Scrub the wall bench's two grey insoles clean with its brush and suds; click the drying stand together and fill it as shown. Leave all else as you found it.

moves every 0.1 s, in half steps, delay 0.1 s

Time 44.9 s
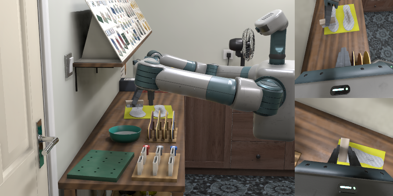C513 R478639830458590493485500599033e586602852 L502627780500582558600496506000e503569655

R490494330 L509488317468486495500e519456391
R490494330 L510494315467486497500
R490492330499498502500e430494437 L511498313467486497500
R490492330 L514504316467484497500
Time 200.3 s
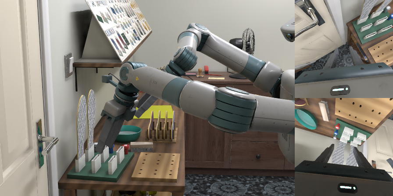C513 R492604662436576510501513401081e552542735 L466616586463591518544500590046e553567516

R643436584496482456500e576476610
R644434585496480456500
R643436584495480458500
R634438579495480461500
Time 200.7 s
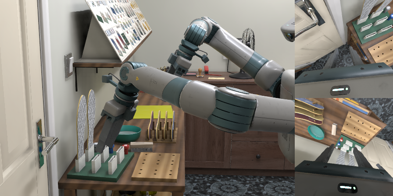C513 R515593676455590502515509401081e566536755 L466616586463591518544500590046e553567516

R621444572495482464500e563504572
R595454554495486471500e549502551
R567466537497492478500
R538480520
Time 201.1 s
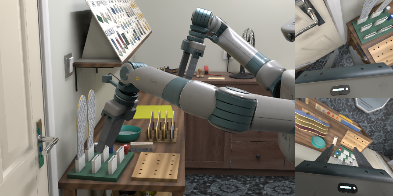C513 R534584688473596495525503403081e578537769 L466616586463591518544500590046e553567516

R518492509501498493500
hold
hold
hold
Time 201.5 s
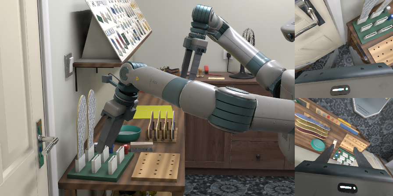C513 R537583689477597495527501404081e580537771 L466616586463591518544500590046e553567516

hold
hold
hold
R501500498
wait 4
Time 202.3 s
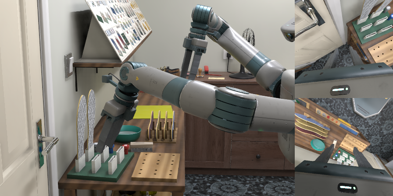C513 R537583689477597495527501404081e580537771 L466616586463591518544500590046e553567516

B499498501
B498494502
B497490504
B495486506
B493482507
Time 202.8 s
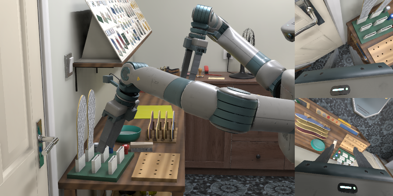C513 R538583690477597495527502404081e580537772 L467616586462591518544500590046e555567518

B492477509
B491473511
B490469513
B489465514
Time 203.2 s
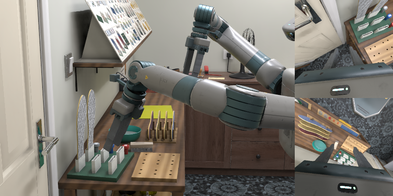C513 R540583696477597494530502405081e580537779 L472616590462591517541500591046e562567524

R503498502 B487461515
B486458516
B485455518
B484451520
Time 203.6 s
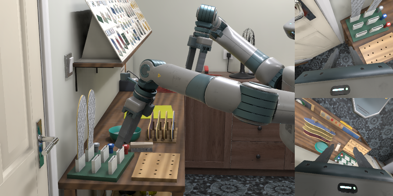C513 R544583706478597493534501406081e580537791 L480616598461591515538500593046e573567535

B482447521
B482444522
B481442523
B480439524
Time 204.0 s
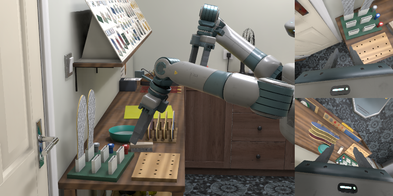C513 R549583720478597492539501408081e580537807 L492616608460591513532500595046e588567552

B479437525
B479434526
B479432527
B478430528
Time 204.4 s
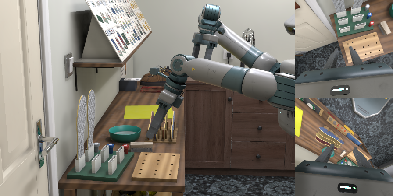C513 R553583738479597491546501411081e578537827 L504616622460591510525500597046e604567572

B477429529
B476427529
B476426529
B476425530
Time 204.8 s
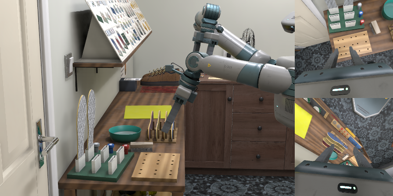C513 R557583758480597489553501415081e574537848 L517616639459591507517500599046e621567597

B476424530
B476424530
B476424530
B476424530
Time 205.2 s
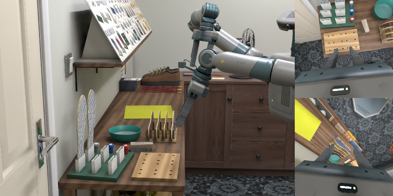C513 R559583780481597487560501420081e568537871 L530616658458591503509500600046e636567625

B476424530
B476425530
B476425530
B476426529
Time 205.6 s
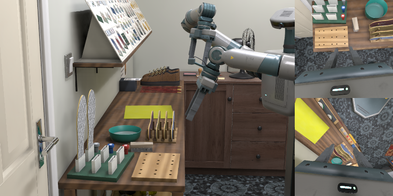C513 R559583802482597485567501426081e560537894 L540616678458591500500500600046e649567654

B477428529
B478430528
B478431527
B478433527
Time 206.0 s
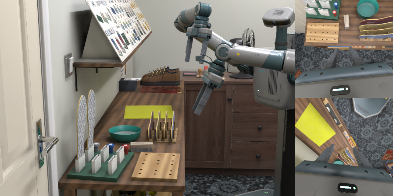C513 R557583823483597484573501432081e551537914 L549616697458591496491500600046e659567683

B479435526
B480437525
B481440523
B482443523
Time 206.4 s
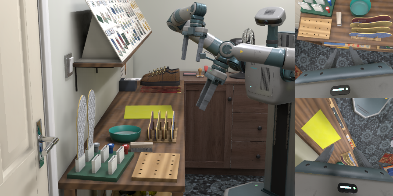C513 R554583842484597483578501437081e541537932 L555616716459591493484500599046e666567710

B482446522
B483449521
B484453519
B486456517
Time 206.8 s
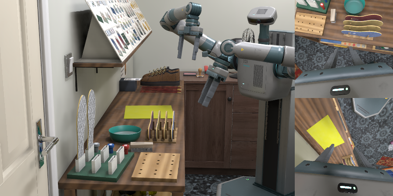C513 R550583857486597482582501442081e531537947 L559616732459591490478500598046e671567733

B486460516
B488463515
B489467513
B490471511
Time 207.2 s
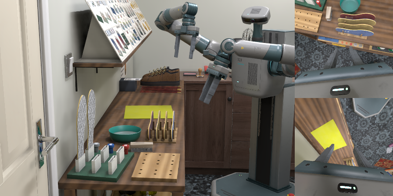C513 R546583868487597481584501446081e523537957 L562616744460591488473500596046e673567750

B491476510
B493479508
B495483507
B496488505
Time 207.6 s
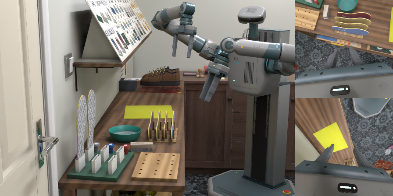C513 R544583876487597481586501449081e518537964 L563616751460591487470500596046e674567761

B497492503
hold
hold
hold
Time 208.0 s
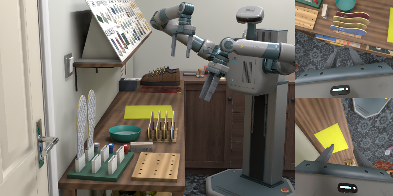C513 R543583878487597481586501450081e517537966 L563616754460591487469500595046e674567765

hold
hold
hold
L497498508494506498473
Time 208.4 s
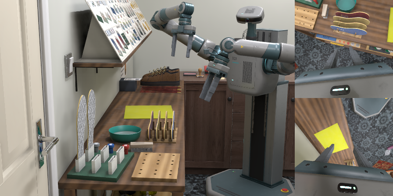C513 R543583878487597481586501449081e517537966 L563616754460591487469500595046e674567765

L491502511487514495500
L480504522476530489500
L471506531466542481500
L462508542457556474500
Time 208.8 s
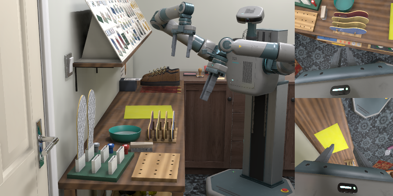C513 R543583878487597481586501449081e517537966 L562617755462591484476507597019e672566765

L456512547451564469500
L455512548449568465500e411466532
L453512550448568462500
L455510548451568459500
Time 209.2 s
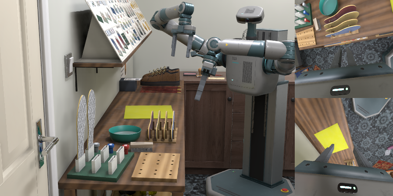C513 R543583878487597481586501449081e517537966 L555619762469591472514533593019e660562769

L453510550453568456500
L455510548456566453500
L453510550455566450500
L453508550457564448500
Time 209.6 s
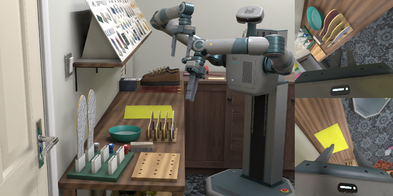C513 R543583878487597481586501449081e517537966 L547621770478588457558547567019e643557776

L455508551459564445500e397480574
L456508550461562442500e397482580
L455508548463560440500
L460510542467554444500
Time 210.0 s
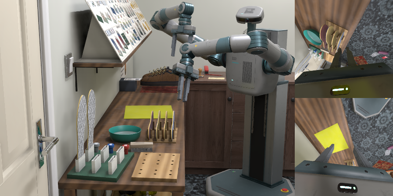C513 R543583878487597481586501449081e517537966 L538623779487581443590534528019e626553788

L463514535471546449500
L474520520480534461500
L482522506487522475500
L492520497493512487500
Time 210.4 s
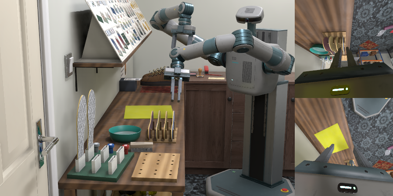C513 R543583878487597481586501449081e517536966 L531625785493573432600506496019e613553800

L499516492
hold
hold
hold
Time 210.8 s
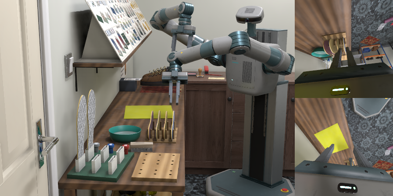C513 R543583878487597481586501449081e517536966 L530629784494572430600500491019e610555801

hold
hold
L502502497
L502508494
L503518487502500501500
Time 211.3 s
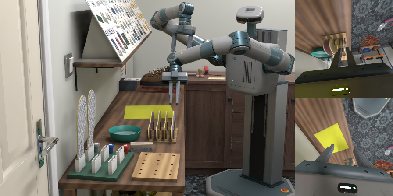C513 R543583878487597481586501449081e517536966 L530629784494572431600500491019e610555801

L503526480
L502534471
L501538466
L500538464
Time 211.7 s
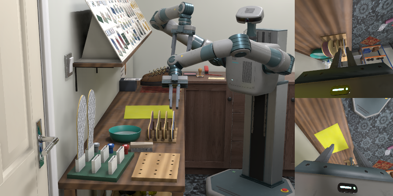C513 R543583878487597481586501449081e517536966 L530634780494572431600500491019e611558799

L500536464e496526492
L499528472
L502520478
L501512488
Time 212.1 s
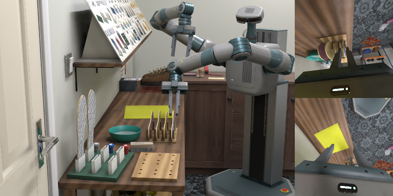C513 R543583878487597481586501449081e517536966 L530640775494572431600500491019e611562798

hold
hold
hold
R503498500500500500460 L504496501500500500481
R503498500500500500460
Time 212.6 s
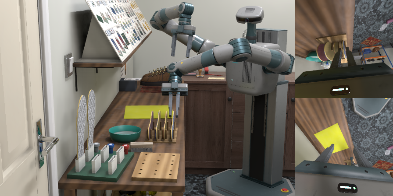C513 R543583878487597481586501449081e517536966 L529641774494572431600500491019e611563797

R503498500500500500460
R503498500500500500468
hold
hold
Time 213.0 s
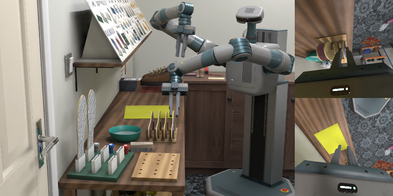C513 R543583878487597481586501450019e517536966 L530641774494572431600500491004e611563797

hold
L503490500
L503480500
L503462500
L504446501
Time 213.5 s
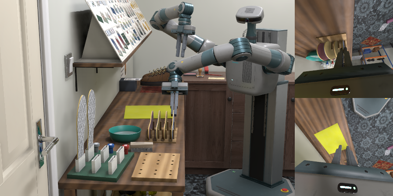C513 R543583878487597481586501449019e517537966 L530639774494572431600500491003e611563797

L506432502502498501500
R504498498 L515422504503496502500
R502504484503498502500 L534420509511492506500e537452488
R500510464506498505500 L562422515519488508500e559446473
